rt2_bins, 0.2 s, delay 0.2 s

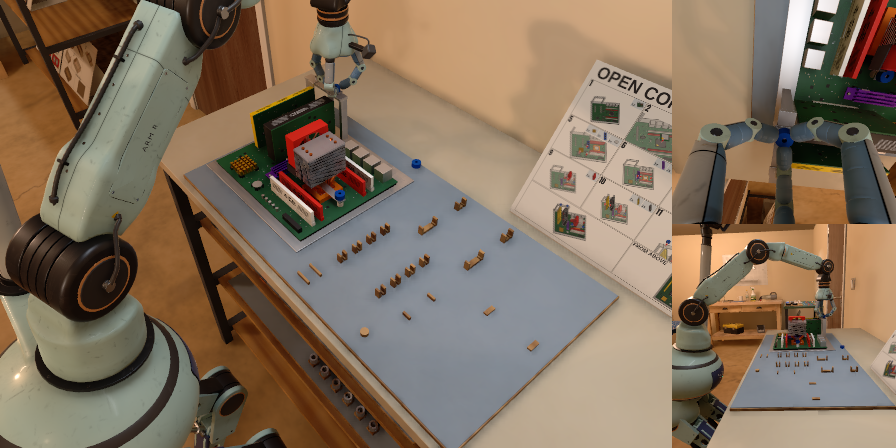R 563 198 128, 0 0 -100, -93 36 0, 16, tips 0 -15 133, 15 8 133, -14 8 133. Base. Camera -37 -581 726, 42 56 -71, 78 -63 -4

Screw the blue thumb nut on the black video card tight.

0 128 128 128 128 129 38 255 128 130 127 126 127 126 130 127 126 128 128 128
